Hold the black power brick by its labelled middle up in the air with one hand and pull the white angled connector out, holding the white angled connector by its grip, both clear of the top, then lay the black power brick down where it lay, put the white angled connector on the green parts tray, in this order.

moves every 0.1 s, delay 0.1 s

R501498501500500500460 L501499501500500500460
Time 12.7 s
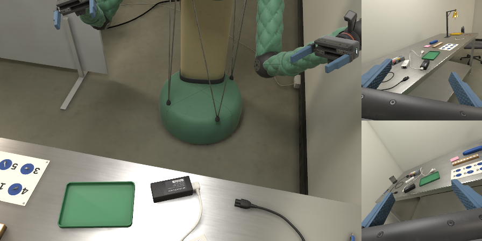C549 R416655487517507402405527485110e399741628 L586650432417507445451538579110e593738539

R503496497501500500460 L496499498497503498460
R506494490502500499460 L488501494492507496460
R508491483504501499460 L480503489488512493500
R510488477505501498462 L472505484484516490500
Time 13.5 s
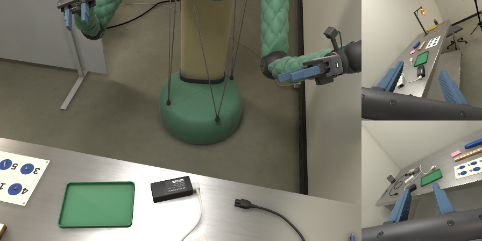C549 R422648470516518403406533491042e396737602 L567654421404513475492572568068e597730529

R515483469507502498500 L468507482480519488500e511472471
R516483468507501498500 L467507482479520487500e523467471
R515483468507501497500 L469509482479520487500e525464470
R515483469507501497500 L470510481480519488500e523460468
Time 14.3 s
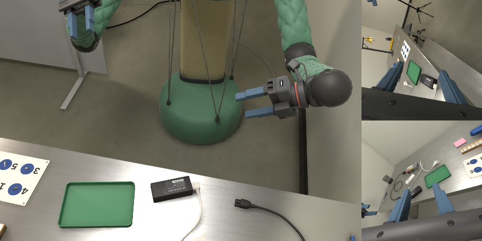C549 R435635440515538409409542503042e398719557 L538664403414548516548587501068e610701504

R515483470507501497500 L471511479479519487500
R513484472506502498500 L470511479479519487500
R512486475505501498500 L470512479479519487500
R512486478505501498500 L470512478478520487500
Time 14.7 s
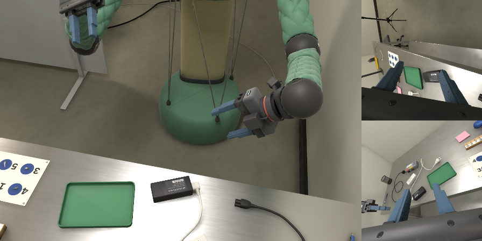C549 R441629427514547413411544510042e403708539 L524670393431569521558571460068e605682492

R510488482504501498500 L471513478479520487500
R508491486503501499500 L473514478479519488500
R506493490502500499500 L471515477478519488500
L472516478478519487500
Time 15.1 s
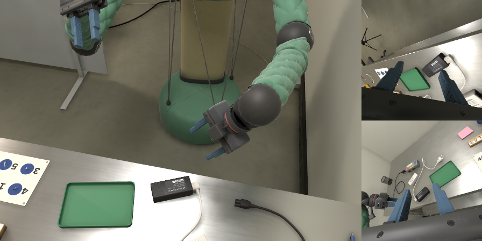C549 R444625418514552416412546513042e408701529 L511677382451586516550542424068e592666485

R502498501 L475517480480518488500
L479517483482516490500
L485517488485513491500
L490517492487511493500
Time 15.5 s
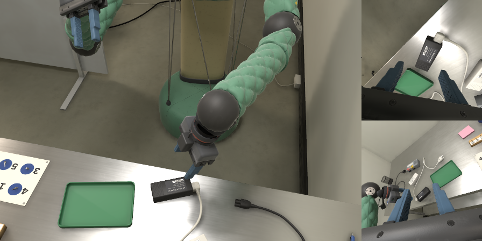C549 R444625418515552416412546513042e408700528 L501685373469595501532511406068e579655483

L494512496491507496500
hold
L500499502499501500500
hold
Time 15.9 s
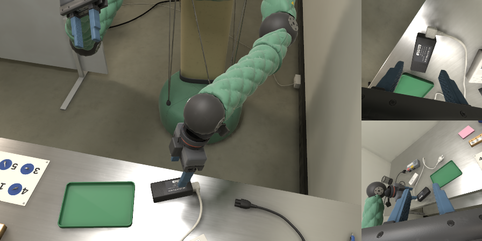C549 R444625418515552416412546513042e408700528 L499690371475597494524500403068e577656483

hold
hold
hold
R503496501
R504496502e506501497
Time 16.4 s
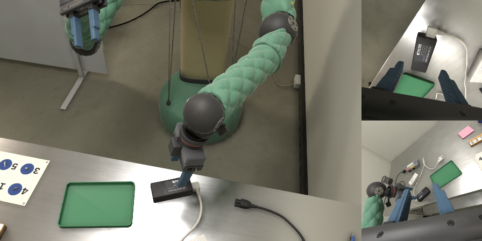C549 R444625418515552416412546513042e408700528 L498690371475597494523500403068e576656483

hold
hold
hold
L498507502
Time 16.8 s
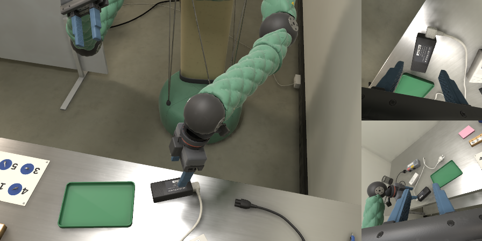C549 R445625418515552416412546513042e409700528 L499690371475597494523500403068e577656483

L496516501
L495523501499499500500
L495526500
L495525500499500499500
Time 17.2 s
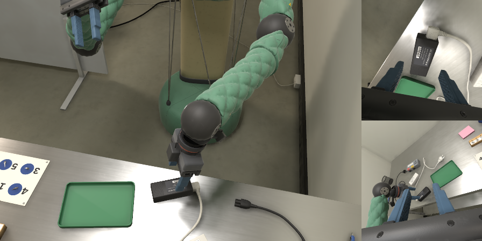C549 R445625418515552416412546513042e409700528 L497697371475597494524500403068e575658484

L495521501
L497518502499500500500
L498515501
L499511501
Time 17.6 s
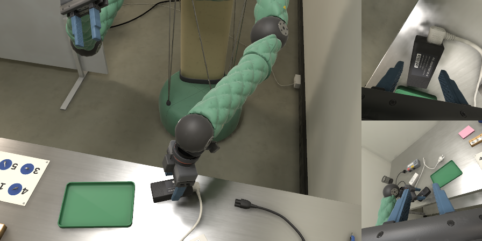C549 R445625418515552416412546513042e409700528 L494707370476597493524499403068e571661485

L499506502
L501502503
L501499503
hold
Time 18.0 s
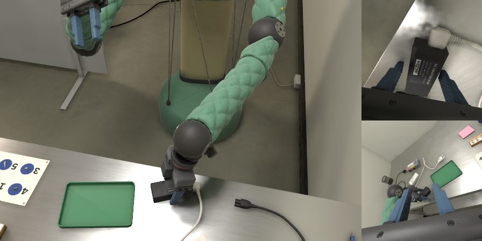C549 R445625418515552416412546513042e409700528 L493712370476597492524498403068e569662486

L501497502500500500460
L502498502500500500460
L502498502500500500460
L502498502500500501460
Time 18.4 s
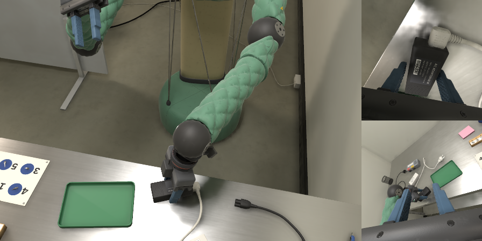C549 R445625418515552416412546513042e409700528 L493712370476597492524498403048e569662486

L501498503500500501490
L502498503500500500490
L501498503500500500490
hold
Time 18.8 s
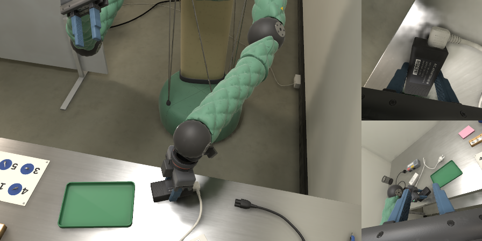C549 R445625418515552416412546513042e409700528 L493712370476597492524498403048e569662486

hold
L502498502
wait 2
L501488502
L501477502500499501500
L500464503502496502500
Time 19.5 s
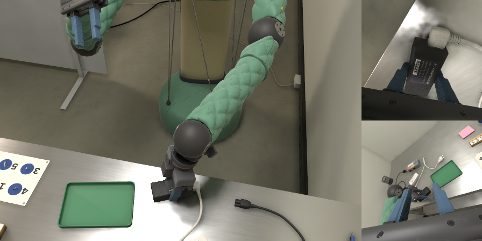C549 R445625418515552416412546513042e409700528 L493711370476597493524499403048e569662486

L499459504504493504500e485470494
L497461505507491505500
L498466504509488506500
L496470505509486508500
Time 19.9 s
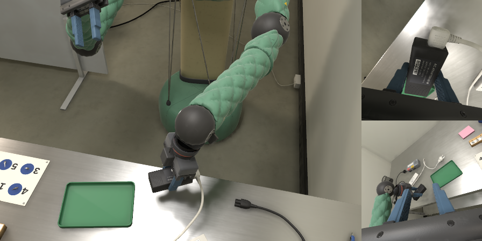C549 R445624418515552416412546513042e409700528 L493696370472596496533506406048e570655484

L496472505509486508500
L497473504510487507500
L496472505509487507500
L495473505509487507500
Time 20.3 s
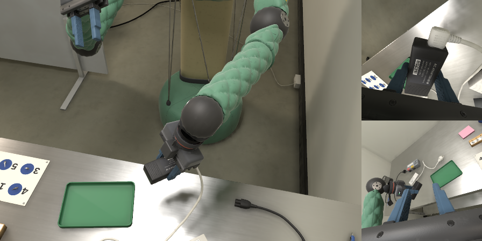C549 R445625418515552416412546513042e409700528 L490684371461592503550524417048e568650483

L495473504509487507500
L492471505509487507500
L492473505509486507500
L491473505509486507500
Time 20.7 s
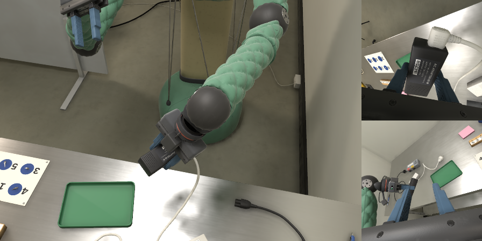C549 R445625418515552416412546513042e409700528 L487673372451587506562540433048e567647483

L491474505509487508500
L489474505510487508500
L488475505510487507500
L486475505509486507500
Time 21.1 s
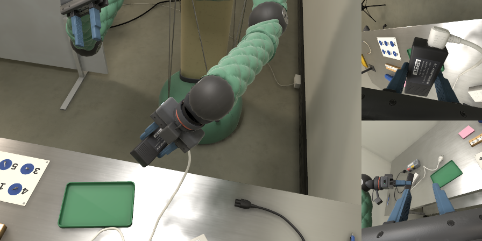C549 R445625418515552416412546513042e409700528 L482663372440580507569556454048e566646483

L486477505509486507500
L485479505509487508500
L483478504509487508500e488488502
L481481505509486507500
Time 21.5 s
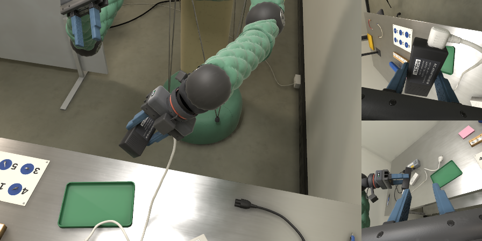C549 R445625418515552416412546513042e409700528 L475654374431572504569568477048e564648483

L481482505509486507500
L479485506509487508500
R502498500 L478487506509487508500
R502503494 L479490505509487507500
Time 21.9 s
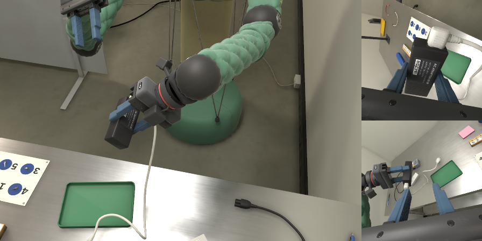C549 R445625418515552416412546513042e409700527 L465647375423564498564577502048e562651484

R504508487 L478491505508487507500
R505512481 L477494505507489506500
R505514478 L477497506506491505500
R504514479 L479497506504495503500
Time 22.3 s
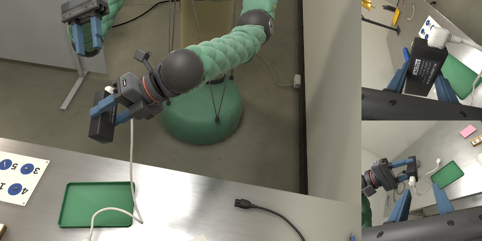C549 R446628413515552416412546513042e411700527 L454645376418557491554581523048e558656487

R504511482 L481498506502497502500
R504507487 L490497504
R503504492e509502497
R503501496
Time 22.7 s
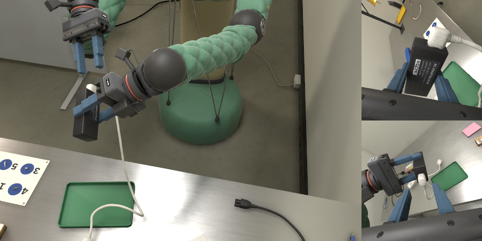C549 R447634404515553416412546513042e413701526 L446645377417555488550582529048e553656488

hold
hold
hold
R501498501
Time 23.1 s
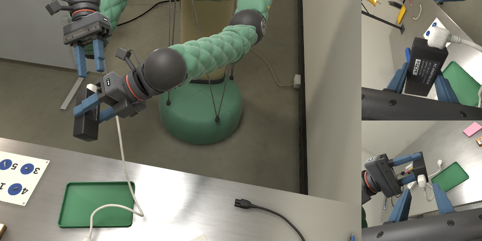C549 R448635403515552416412546513042e414702526 L446645377417554488550582529048e553656488

hold
R502500497
R502504489
R502507485 L502497502
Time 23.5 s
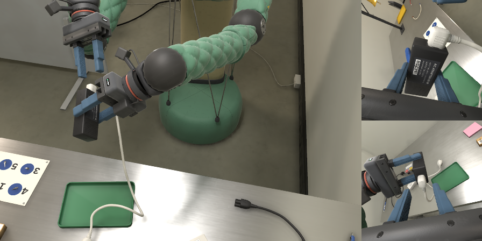C549 R447636402515552416412546513042e415701526 L446645377417555488550582529048e553656488

R503508484
R503507487
R503504491
R502501495
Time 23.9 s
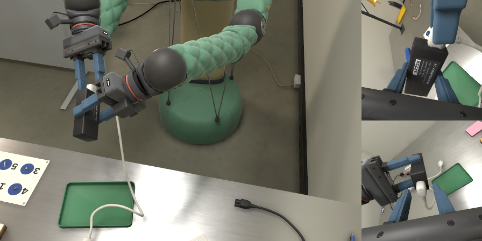C549 R448640395515553416412546513042e416701525 L446645377417555488550582529048e553656488

hold
R501498501
R501498501500499500460
R501498501500499500460
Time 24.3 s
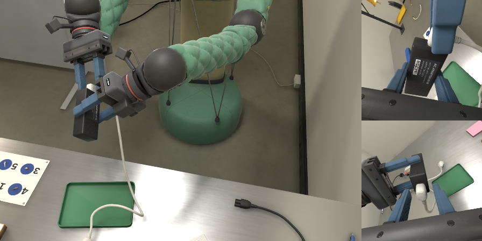C549 R448641393515552416412546513042e417701524 L446645378417555488550582529048e553656488

R501498501500500500460
R501498501500500500473
hold
hold
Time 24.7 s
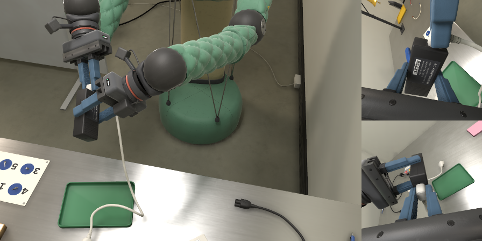C549 R448641393516552416412546512017e417701524 L446645377417555488550582529048e553656488

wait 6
R501497503
R501496506
R501496508
R501495510500500500500
R501494512
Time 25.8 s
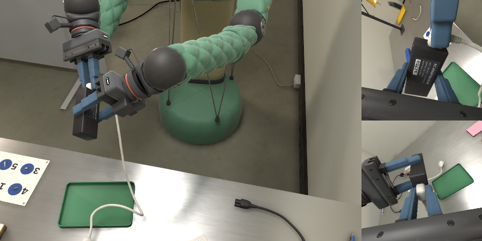C549 R448640394516552416412546513017e416701525 L446645378417554489550582529048e553657488

R501493514
R501493516
R501494515
R502494513e502504502
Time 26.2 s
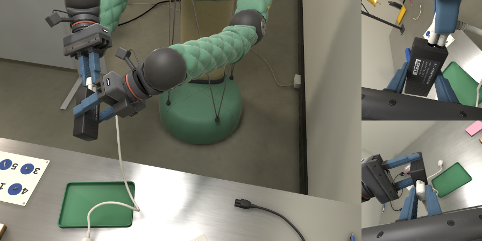C549 R448639398516552416412546513017e415702526 L446645378417554489550582529048e553656488

R501494512
R502495508
R501497503
hold
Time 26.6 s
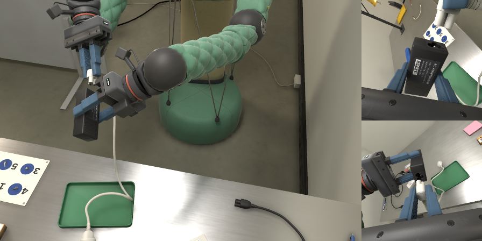C549 R448637403516552416412546513017e414703527 L446645378417555488550582529048e553656488

hold
hold
hold
R492496497500502498500 L512501500499502500500
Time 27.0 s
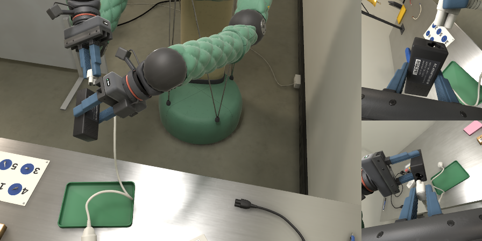C549 R448638402516552416412546513017e414703527 L446645377417555488550582529048e553656488

R482495491501505495500 L522506498497504498500
R481496488502508491500 L527510498494508496500
R484497487502510488500 L526511499492512495500
R485497487502512487500e501492494 L523512499491513494500
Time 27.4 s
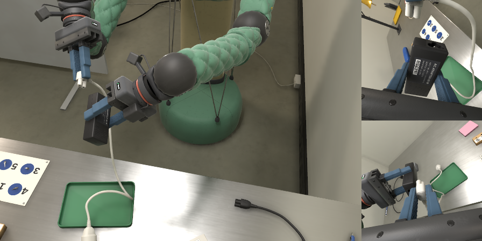C549 R442637399514553416417553519017e415701526 L453648376418557491554581522048e557657487

R486497488503513487500e493488495 L521511499491513493500
R485497489503513486500e490486495 L520511500490514492500
R488498488503512486500e494488494 L520512501490514493500
R489498487503513487500e492485494 L520514501491514493500
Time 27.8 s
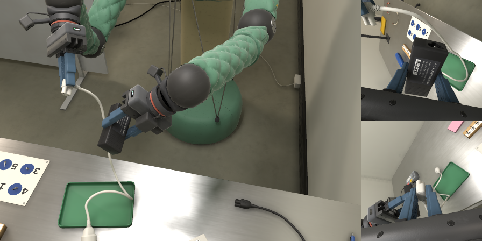C549 R435637392509554417435567536017e413697524 L462654375424565499565576498048e560654486

R491500486503513487500e487482496 L520514500491514493500
R491501486502512486500e490483495 L519513500490514493500
R491501486502512486500e494485494 L518515500490514493500
R492502486503513486500e497485493 L518516500490514493500
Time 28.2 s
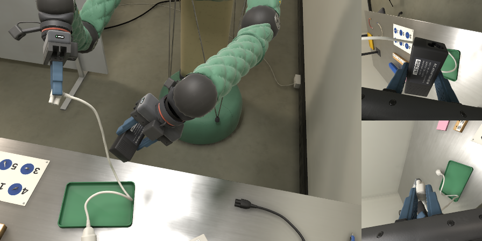C549 R430638386505557418459576550017e408690522 L470662375432573505569567473048e562650484

R493502485503513486500e499485492 L517516500490514493500
R495504485502512487500e500486492 L517516501490514492500
R495506486502512487500e499487493 L516515501491513493500
R496506487503513486500e502487492 L516516501491513493500
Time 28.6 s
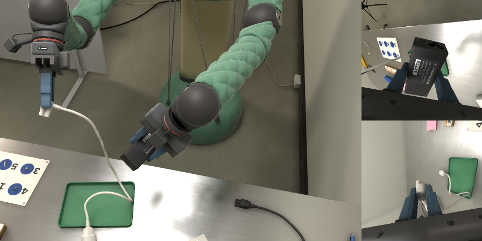C549 R426640378502560420486580559017e405684520 L477671374442581507568553449048e563648484

R496507487503513486500e509490489 L515517501490514493500
R498508487502512487500e507490490 L514517501490514493500
R499509487502512487500e505489491 L514517500491513493500
R499510489503512486500e503487492 L513517501491513493500
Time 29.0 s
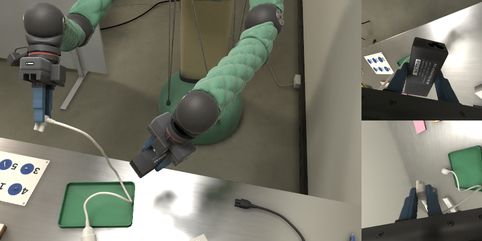C549 R424644372499563422515577562017e405680517 L483680373453588506560536428048e564649484

R500511490503512486500e506489491 L513517501490514493500
R500512490503513486500e510492490 L513518500490514493500
R503513490503512487500e509491490 L511517500491513494500
R503514490502512487500e511494491 L509517501491512494500
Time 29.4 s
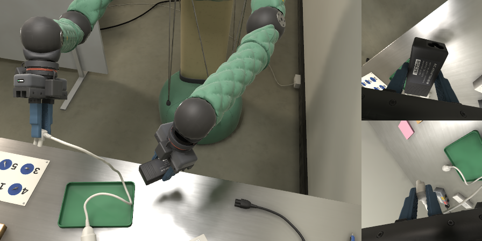C549 R424650366499567426543567561017e406676515 L488689371464593501546519413048e566652484

R503516491502513486500 L508515501492511495500
R506521492503513486500 L508515500493510495500
R508525492503512487500 L508518500494509495500
R510530493502509491500 L506520501495506497500
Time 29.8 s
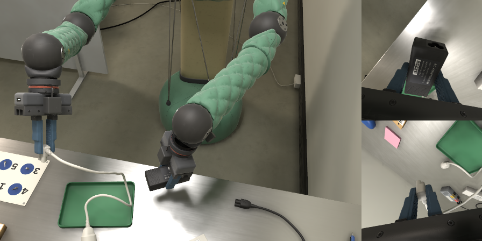C549 R425659361500571429567553553017e410677513 L491697370473596495531504405048e569656484

R512535493501506494500 L505520502497504499500
R512537494500503497500 L504518502
R513539496500501499500 L503515502499501500500
R514539498 L502511503
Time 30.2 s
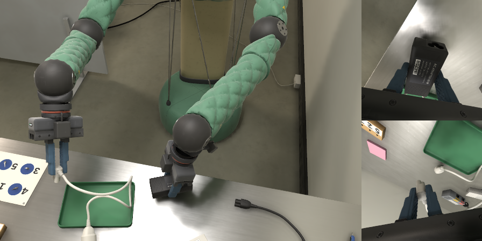C549 R429675358500572431577544547017e417683513 L493707370475597493524499403048e570661485

R515537500 L502507503500500500520
R513530502 L501502503
R509520502
R505509502 L501498502
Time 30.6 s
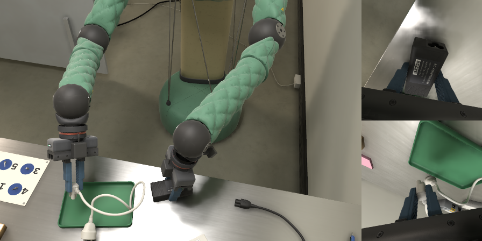C549 R435692357500572431577544546017e420690515 L493712370476597493523498403049e569663486

hold
R501498501
hold
hold
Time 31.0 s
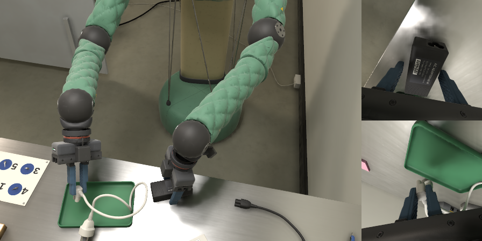C549 R436695357500572431577544546017e421692516 L493712370476597493524498403068e569662486

R501497501
hold
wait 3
L502497503
L502496503
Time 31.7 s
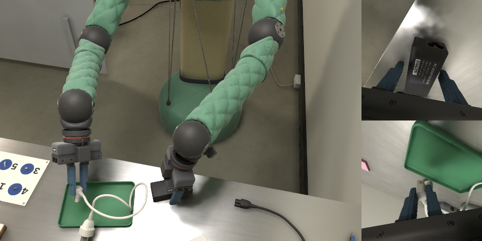C549 R436695357500572431577544546017e421692516 L493712370476597493524498403068e569662486

L502496503
hold
hold
hold
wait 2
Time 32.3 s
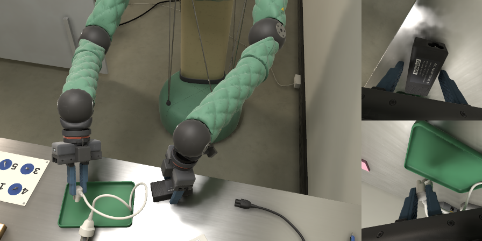C549 R436695357500572431577544546017e421692516 L493711370476597493524498403068e569663486

hold
hold
hold
hold
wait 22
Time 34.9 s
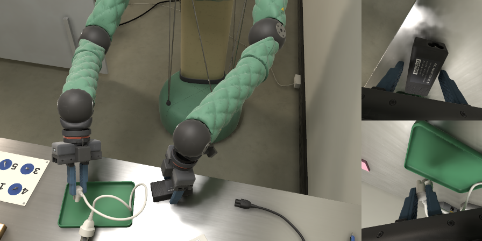C549 R436695357500572431577544546017e421692516 L493711370476597493524498403068e569663486

hold
hold
hold
hold
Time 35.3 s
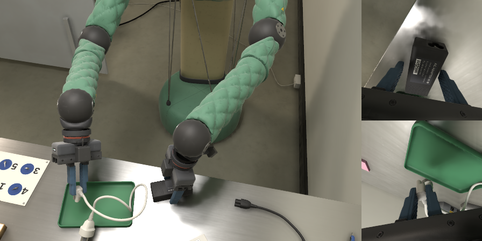C549 R436695357500572431577544546017e421692516 L493711370476597493524498403068e569663486

hold
hold
hold
hold
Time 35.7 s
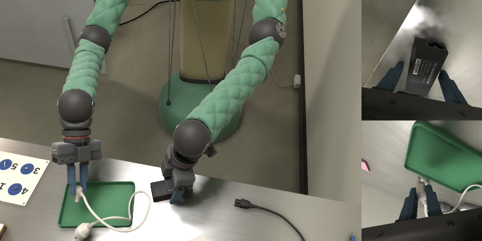C549 R436695357500572431577544546017e421692516 L493711370476597493524498403068e569663486

hold
hold
hold
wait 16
R502486501499500500500 L504489503
